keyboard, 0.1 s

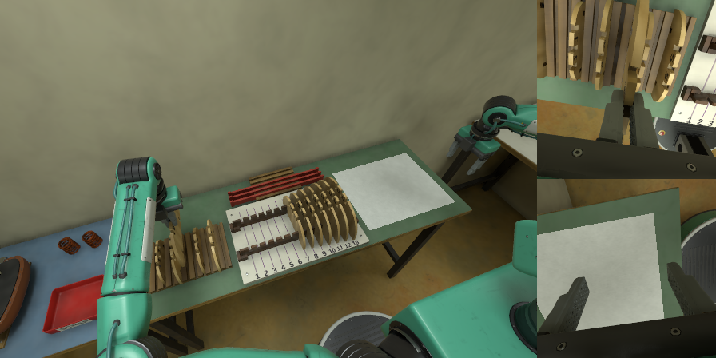R 641 666 619, 0 100 0, 30 0 -95, 82. L -313 613 377, 0 100 0, 95 0 30, 8. Base. Camera 1646, -4 76 65, 100 5 0

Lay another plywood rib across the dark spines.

L> d23 f3 w7 x1
